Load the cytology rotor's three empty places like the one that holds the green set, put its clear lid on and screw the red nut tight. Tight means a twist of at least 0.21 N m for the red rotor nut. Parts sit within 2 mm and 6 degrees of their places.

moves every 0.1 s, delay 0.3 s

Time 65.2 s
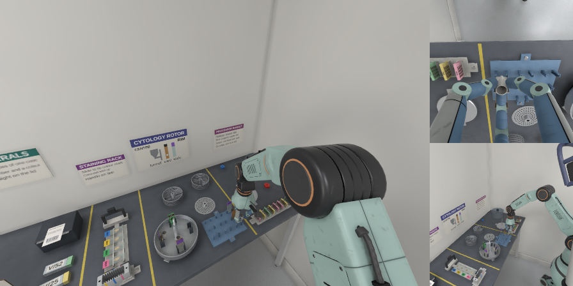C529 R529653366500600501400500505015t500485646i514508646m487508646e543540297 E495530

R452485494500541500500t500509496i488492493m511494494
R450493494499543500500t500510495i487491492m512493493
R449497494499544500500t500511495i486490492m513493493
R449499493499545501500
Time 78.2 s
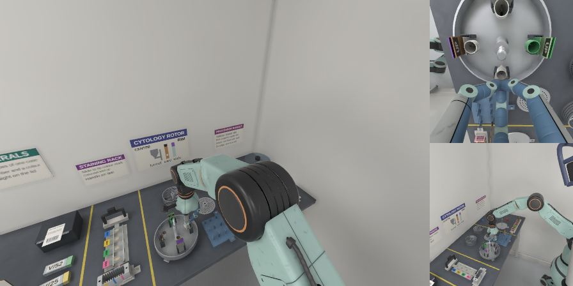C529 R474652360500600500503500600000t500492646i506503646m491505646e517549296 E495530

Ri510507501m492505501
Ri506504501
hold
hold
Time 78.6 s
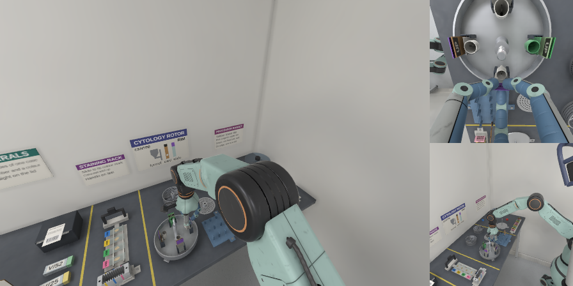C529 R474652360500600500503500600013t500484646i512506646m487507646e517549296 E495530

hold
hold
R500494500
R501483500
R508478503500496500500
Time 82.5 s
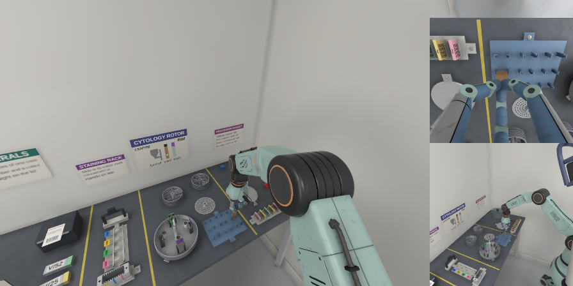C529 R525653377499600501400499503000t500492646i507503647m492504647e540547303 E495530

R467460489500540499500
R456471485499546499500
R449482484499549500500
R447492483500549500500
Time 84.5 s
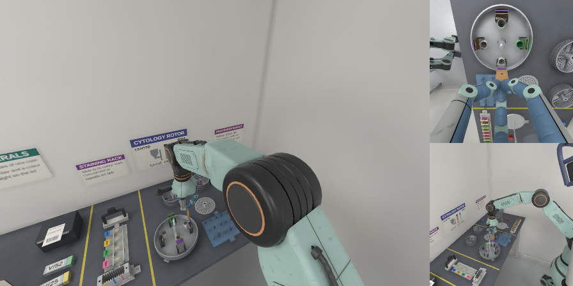C529 R473630359500600500503500600000t500492646i507503647m492504647e520542291 E495530

R501516500
R501517500
R501517500
R500514500
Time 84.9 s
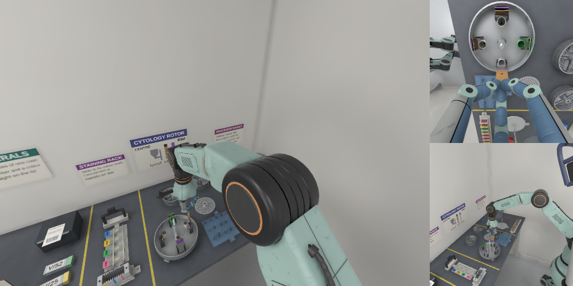C529 R473634359500600500503500600000t500492646i507503647m492504647e520543292 E495530

R500511500
R500508500
R500507500
R500505500i492497496m508495495
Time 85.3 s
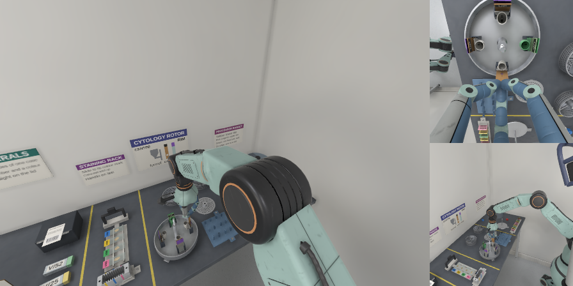C529 R473642359500600500503500600000t500492646i507503647m492504647e519545293 E495530

hold
hold
R500500500
hold
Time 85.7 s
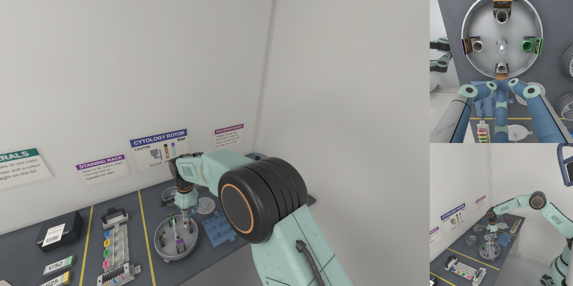C529 R473645359500600500503500600000t500492646i507503647m492504647e518546294 E495530

R500502500
R500505500
R500507500
R499507500
R499506500
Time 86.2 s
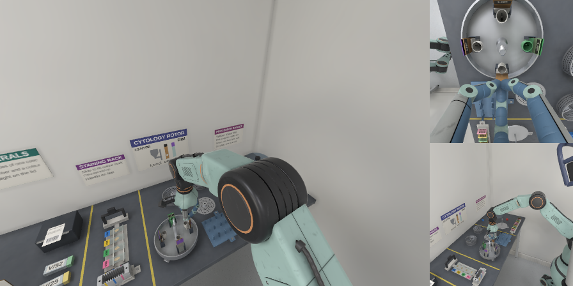C529 R473645359500600500503500600000t500492646i507503647m492504647e518546294 E495530

R500505500
R500504500
R500503500
hold
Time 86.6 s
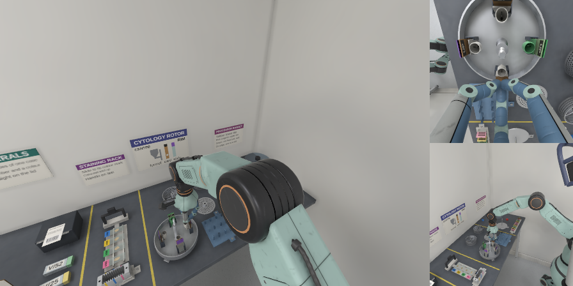C529 R473648359500600500503500600000t500492646i507503647m492504647e518547295 E495530

R500501500
hold
Ri491498496m508494496
hold
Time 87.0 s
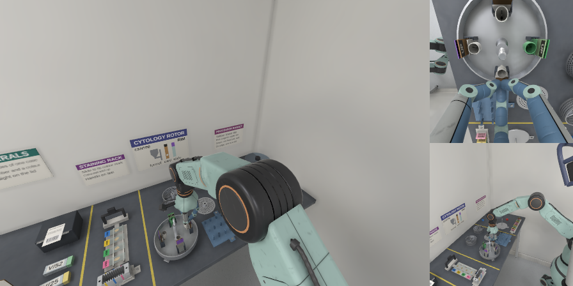C529 R473649359500600500503500600000t500492646i507503647m492504647e517548295 E495530

Rt500503499i496499498m504497498
Rt500499500i501500500m500500499
Rt500498500i502501500m498501500
Rt500496500i504502500m497502500
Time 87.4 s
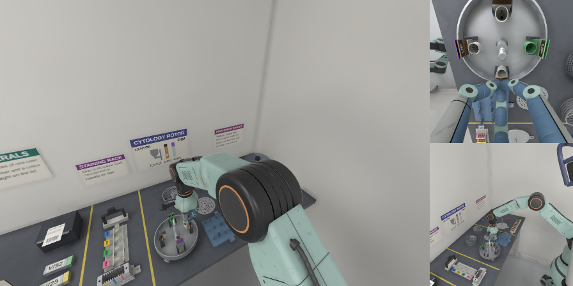C529 R473649359500600500503500600000t500492646i506503647m492504647e517548295 E495530

Rt500489500i510506500m492505500
Ri510506500m492505499
Ri507505500
hold
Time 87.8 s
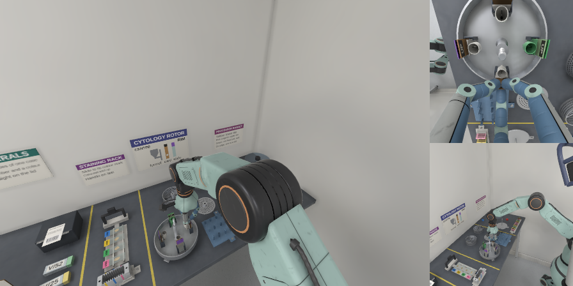C529 R473649359500600500503500600006t500489647i509505647m489506647e517548295 E495530

Rm499501500
hold
hold
hold
R500499500
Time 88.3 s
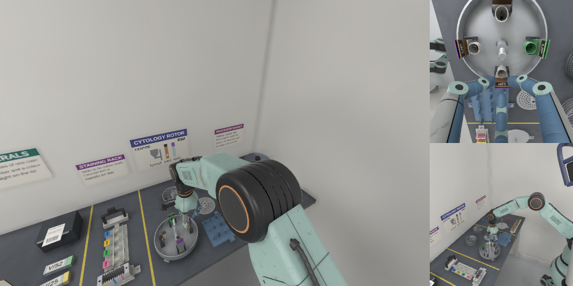C529 R473649359500600500503500600025t500480647i518510647m482510646e517548295 E495530

R500497500
R500495500
R500494500
R500495500
R500497500
hold
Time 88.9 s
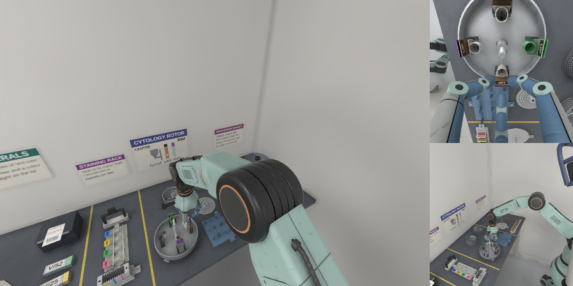C529 R473648359500600500503500600025t500480647i518510647m482510646e518547295 E495530

hold
hold
Rt500488500i510506500m490506500
Rt500484500i514508500m486508500
Ri512507500m488507500
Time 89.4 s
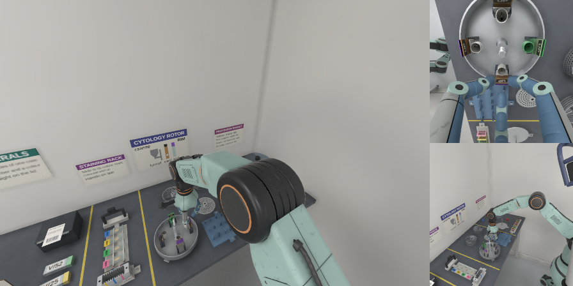C529 R473647359500600500503500600025t500480647i518510647m482510646e518547294 E495530

hold
hold
hold
R500494500
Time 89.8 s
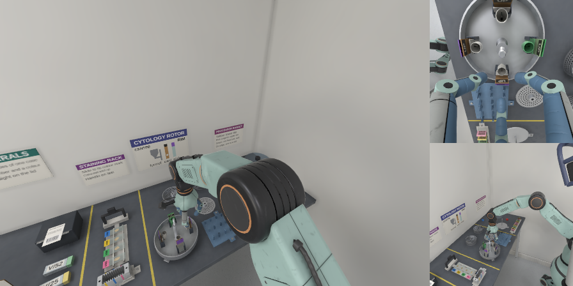C529 R473647359500600500503500600051t500466647i529517647m471517647e518547294 E495530

R500484500
R500472500
R500461499
R500460500
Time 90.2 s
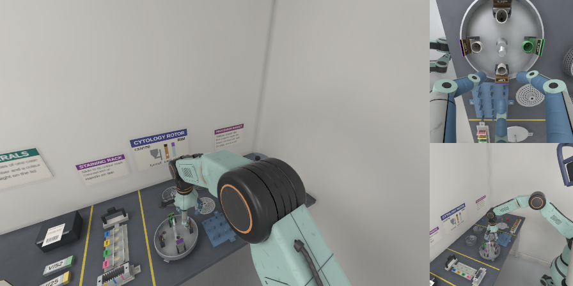C529 R473645359500600500503500600056t500464647i531518647m469518647e518546294 E495530

R500470500
R500483500
hold
R500499500
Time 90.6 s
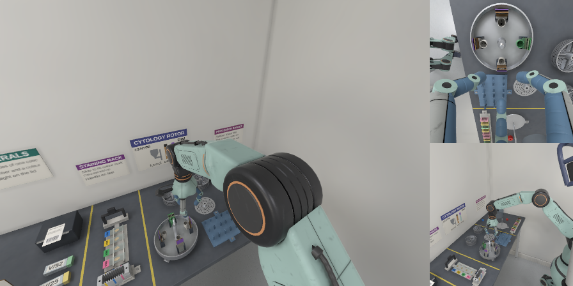C529 R473630359499600501503499600056t500464647i531518647m469518647e520541291 E495530

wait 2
B502499500
B509495502
B519490504
B530486506
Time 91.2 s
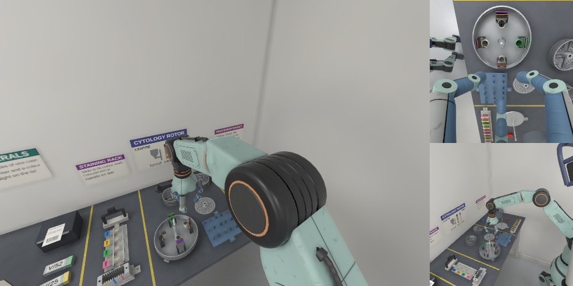C529 R473626359500600500503500600056t500464647i531518647m469518647e521540290 E495530

R501501503499500500500 B539482508
B546477510
B552474511
B556473511
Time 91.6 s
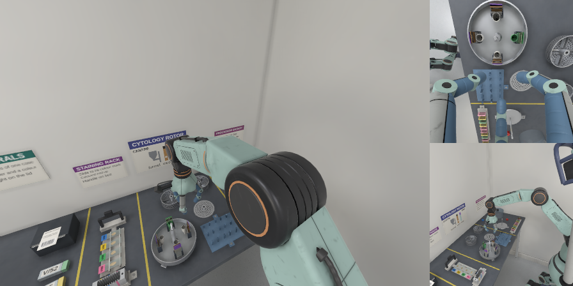C529 R473626359500600501503499600056t500464647i531518647m469518647e521540292 E495530

B559472512
B559471512
B557472512
B554474511
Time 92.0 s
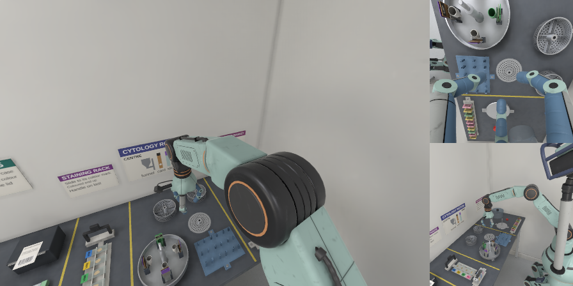C529 R473626359500600500503500600056t500464647i531518647m469518647e520541290 E495530

B550476511
B544479509
B536483507
B527487506
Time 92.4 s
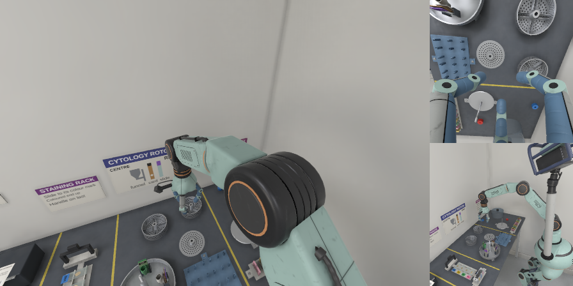C529 R473626359500600500503500600056t500464647i531518647m469518647e520541290 E495530

B517491504
hold
hold
hold
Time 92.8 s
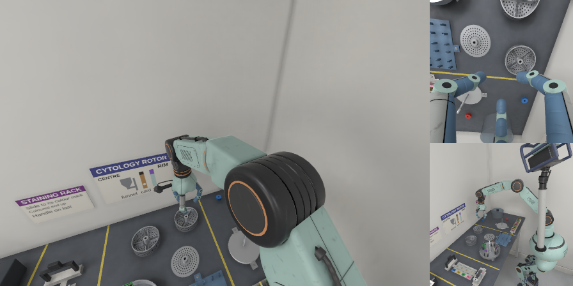C530 R473627359500600500503500600056t500464647i531518647m469518647e521541290 E495530

hold
hold
hold
hold
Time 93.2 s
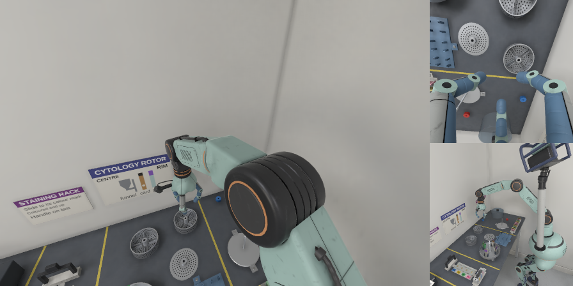C529 R473626359500600500503500600056t500464647i531518647m469518647e521541290 E495530

hold
E504507
E518529
E537562
E555593
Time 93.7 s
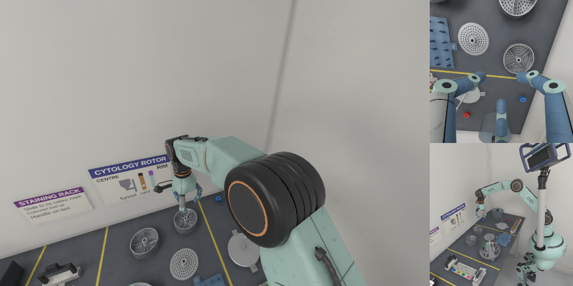C529 R473626359500600500503500600056t500464647i531518647m469518647e521541290 E495530

E565610
E564607
E551585
E530551
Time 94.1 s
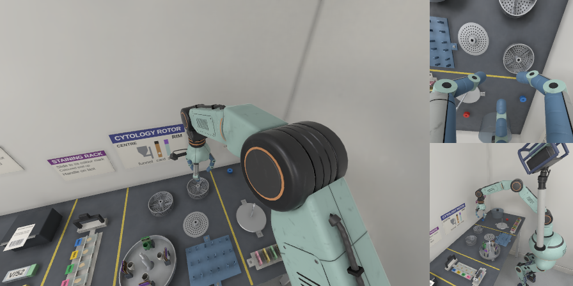C538 R485623363500600500512500599056t500464647i531518647m469518647e526537290 E500538

hold
hold
hold
hold
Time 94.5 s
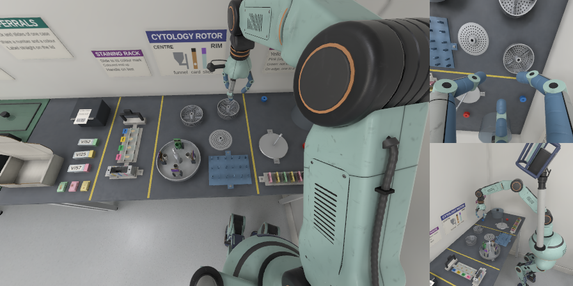C564 R521615369500600500538500593056t500464647i531518647m469518647e541529288 E516564

hold
hold
R513494500501500500500
R528489500504499500500
R545489500510496501500
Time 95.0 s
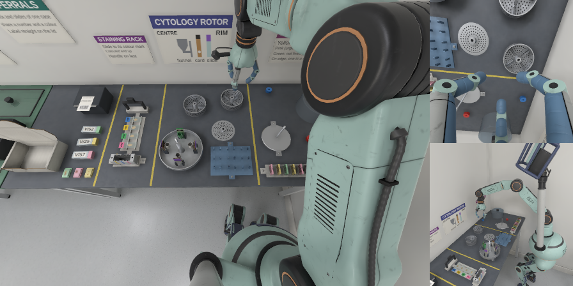C566 R523614369500600500539500592056t500464647i531518647m469518647e542529288 E517566

R557493500517494500500
R563496499522492497500
R565497498525490494500
R564499499522490491500
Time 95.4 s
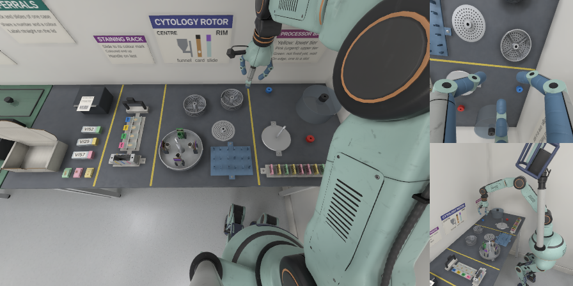C566 R538611370499599511536490593056t500464647i531518647m469518647e548523283 E517566

R564500500517490489500
R565501501508490488500
R565502502498491489500
R565506504487491492500
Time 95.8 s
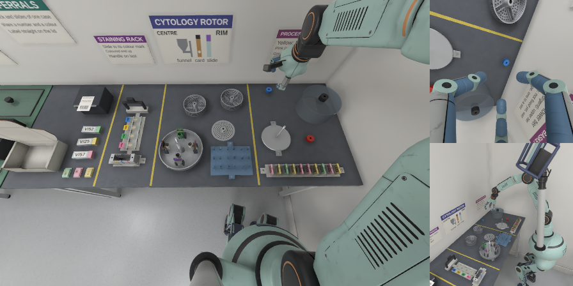C566 R563610371503592540522460589056t500464647i531518647m469518647e557513269 E517566

R565509505479490496500
R563515505476490500500
R561522505475490503500
R549531504480493504500
